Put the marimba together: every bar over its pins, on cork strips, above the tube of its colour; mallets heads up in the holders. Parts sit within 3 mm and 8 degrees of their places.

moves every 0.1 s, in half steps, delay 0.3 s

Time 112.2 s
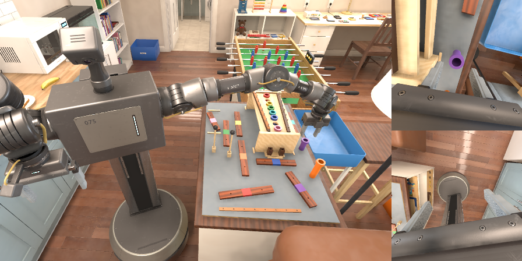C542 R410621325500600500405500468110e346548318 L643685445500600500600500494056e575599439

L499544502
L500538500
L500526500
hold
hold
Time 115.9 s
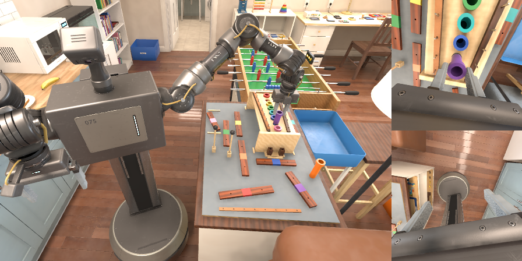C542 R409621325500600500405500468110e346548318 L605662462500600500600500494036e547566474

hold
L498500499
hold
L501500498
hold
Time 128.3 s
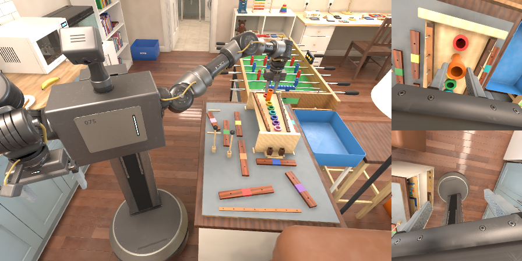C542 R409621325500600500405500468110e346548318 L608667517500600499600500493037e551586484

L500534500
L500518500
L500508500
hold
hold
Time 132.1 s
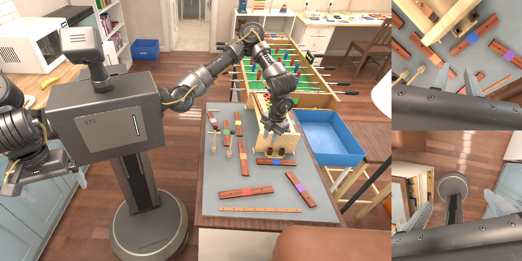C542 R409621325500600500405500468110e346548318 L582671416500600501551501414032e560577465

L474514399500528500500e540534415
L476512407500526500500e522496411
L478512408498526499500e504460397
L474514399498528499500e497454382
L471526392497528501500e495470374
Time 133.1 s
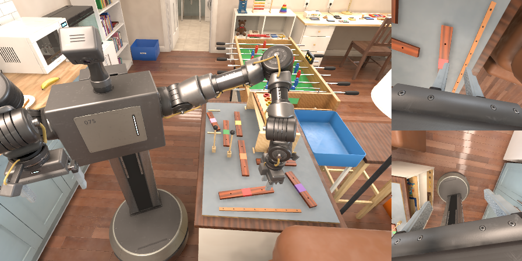C542 R409621325500600500405500468110e346548318 L568684364500600501503501400032e569579412

L499534493498502499500
L500514500
L500502500
hold
hold
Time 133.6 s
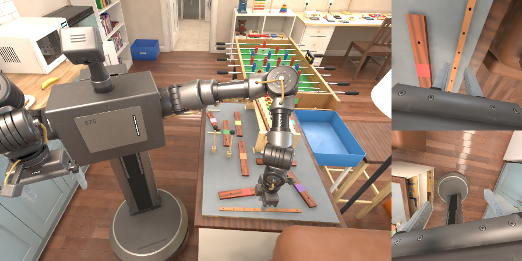C542 R410621325500600500405500468110e346548318 L566700358500600501497501400032e570586402

L502512501
L502526501
L502540501
L500544500
L500538500
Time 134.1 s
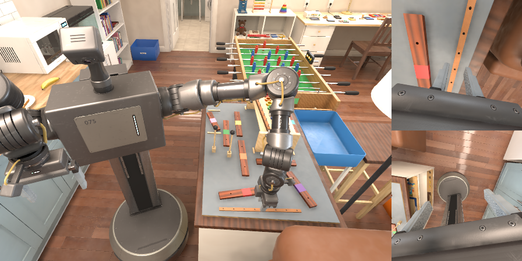C542 R409621325500600500405500468110e346548318 L566702358500600500497500400032e570588401

L500526500
hold
hold
hold
L500500500500500500476
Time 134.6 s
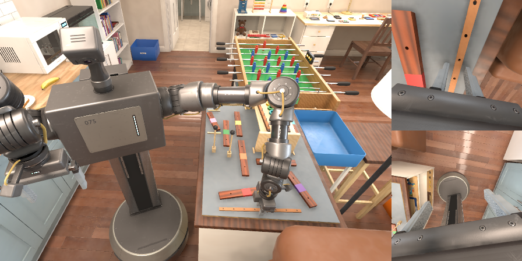C542 R410621325500600500405500468110e346548318 L566710358500600500497500400032e570593398

hold
hold
hold
hold
hold
L500492500
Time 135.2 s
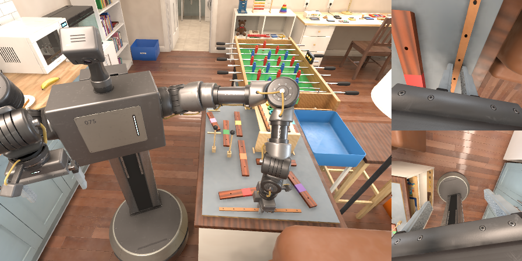C542 R409621325500600500405500468110e346548318 L566710358500600500497500400013e570593398

L500480500
L500458500
L499434502
L499412502
L501396507500498500500
L508396523500492500500
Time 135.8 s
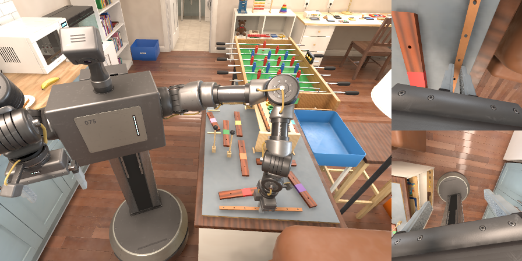C542 R410621325500600500405500468110e346548318 L567706358500600500497500400013e570590400

L520408550500484500500
L532430575502476501500
L542454594502470501500e509512615
L545472605502468501500e508530621
L544482607503466499500e501532617
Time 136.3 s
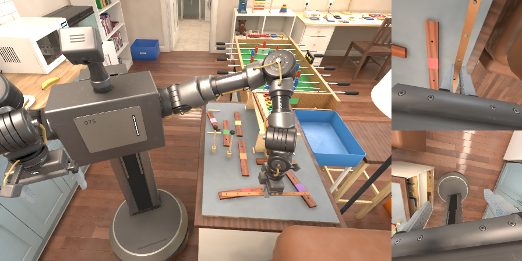C542 R409621324500600500405500468110e346548318 L569680364500600499504499400013e569576420

L542484606503466499500e486508600
L542482606503466499500e475488591
L543480608503466499500e466476582
L544480609503464499500e462470573
L544480609501464498500
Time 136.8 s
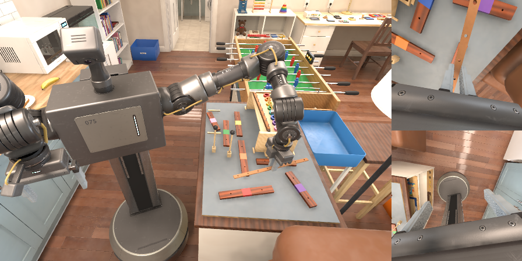C542 R410621325500600500405500468110e346548318 L580673390499600499532499405013e568580449

L545480608501466498500
L544482607502466501500
L545480605502466501500
L545480605501466498500
L545480605501468498500
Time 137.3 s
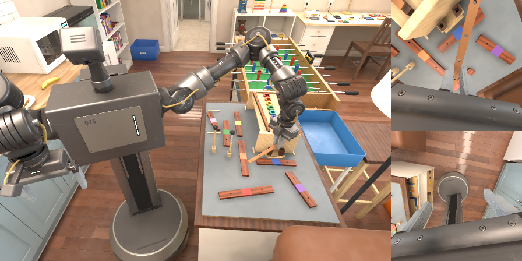C542 R409621325500600500405500468110e346548318 L591668415500600499557499418013e559574463

L542480606500466500500
L543480604502466501500
L543478604503466499500
L543480604501468498500
L543480604501468498500
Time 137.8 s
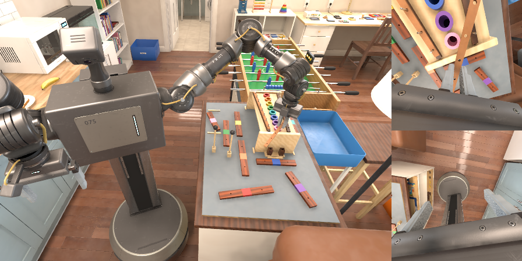C542 R409621325500600500405500468110e346548318 L603663445500600499581500441013e551570473

L544480607500466500500
L544482607502466501500
L543484604502466501500
L537506587503472499500
L526544560501480498500
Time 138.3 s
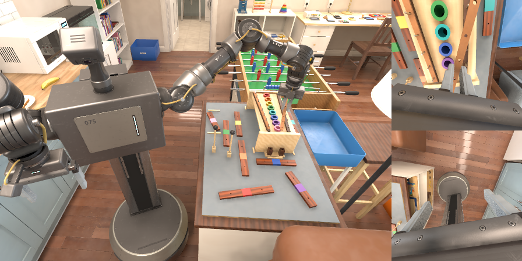C542 R409621325500600500405500468110e346548318 L615658472500600499595500468013e553573472

L516564534501490498500
L507556513
L502534501
hold
hold
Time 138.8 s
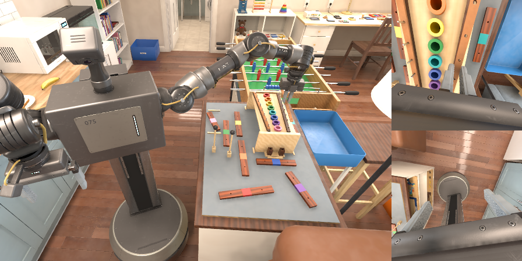C542 R410621325500600500405500468110e346548318 L622665488500600500599500486013e560584471

L498500499
hold
hold
L499502502502498501500
L497504501504498500500
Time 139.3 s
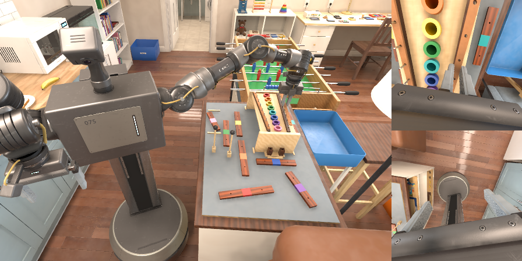C542 R409621325500600500405500468110e346548318 L622668488500600500599500486013e560585471

L498506499504498500500
L500508500504498500500
L500510500
L500512500
L500518500
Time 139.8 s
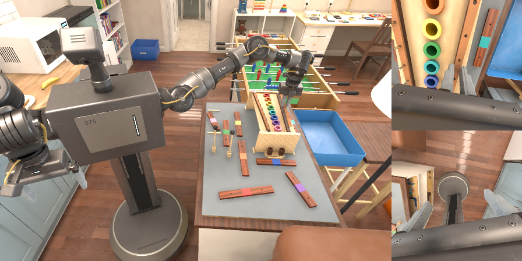C542 R409621325500600500405500468110e346548318 L622669488500600503599500487013e560585471

L500522500
L500522500
L500520500
L500512500
hold
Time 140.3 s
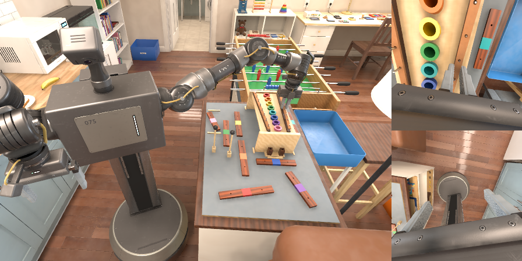C542 R409621325500600500405500468110e346548318 L622673488500600503599501488013e560587472

hold
L500500500500500500511
hold
hold
hold
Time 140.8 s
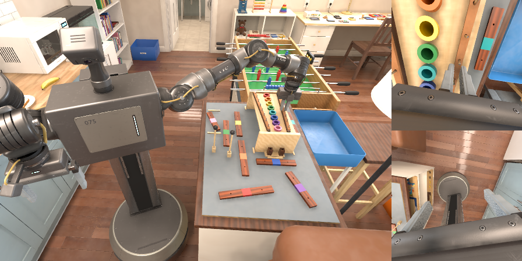C542 R409621325500600500405500468110e346548318 L622676488500600503599501487015e561589472

L497496501
L497486501
L500470500500500500526
L497444496500502500500
L494430490500506500500
L483446470500520500500
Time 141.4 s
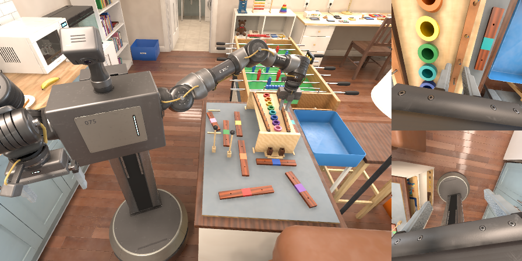C542 R410621325500600500405500468110e346548318 L622674488500600503599501487024e560587472

L471478449500532500500
L466498442499538502500
L467504440499540502500
L469506441499540502500
L468506439497538501500
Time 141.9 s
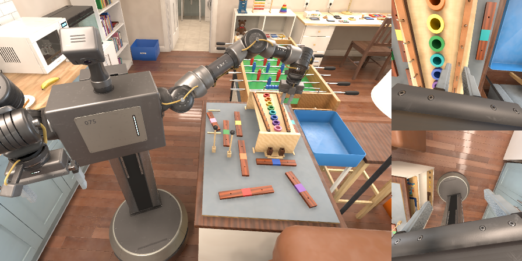C542 R409621325500600500405500468110e346548318 L618663481500600503596501472029e555576473

L465506439497538501500
L465504439499538502500
L467504440499538502500
L468504439499540502500
L468506439497540501500
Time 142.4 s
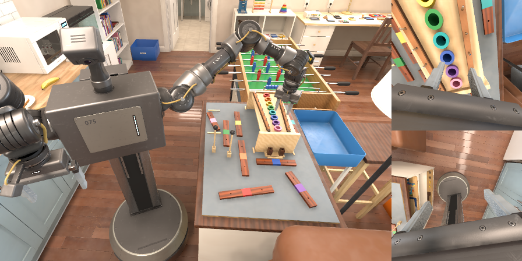C542 R410621325500600500405500468110e346548318 L610664467500600502582501443050e551572475

L467506440497540501500
L467504440499538502500
L465504439499538502500
L465506439499538502500
L467506440498540499500
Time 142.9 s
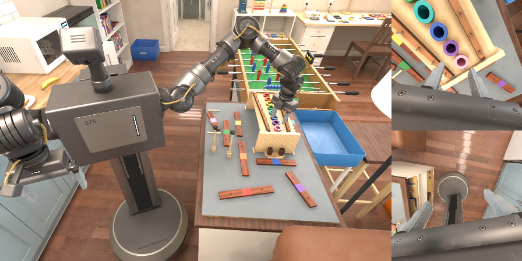C542 R409621325500600500405500468110e346548318 L600666450500600501554501416050e549568474

L467506440498540499500
L467510440497540501500
L468526439499538502500
L469544441499536502500
L474572451500530500500
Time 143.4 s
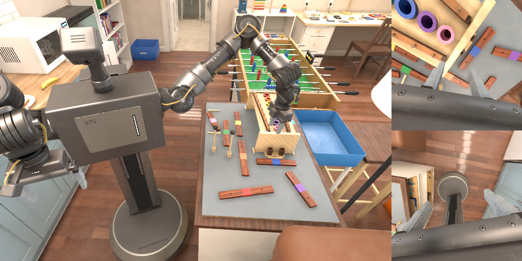C542 R409621325500600500405500468110e346548318 L592667435501600501522501402050e551567470

L480596466500524500500
L490604481498514499500
L495598493
L498574499
L497548501500500500500
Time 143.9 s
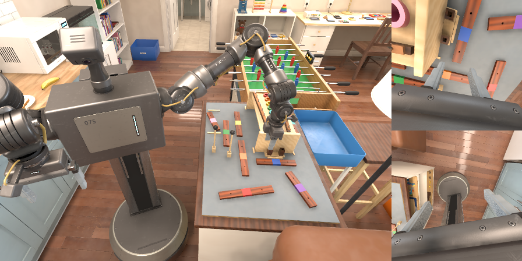C542 R409621325500600500405500468110e346548318 L585684423500600501495501400050e561579464

L500522500
hold
hold
hold
L500512500
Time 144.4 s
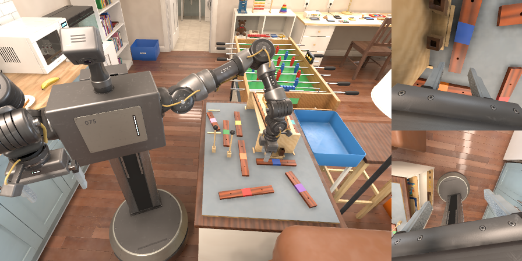C542 R409621325500600500405500468110e346548318 L585699422500600500494500400050e565586463

L500526500
L499538502
L501542503
L502536501
L499526502
L498512499
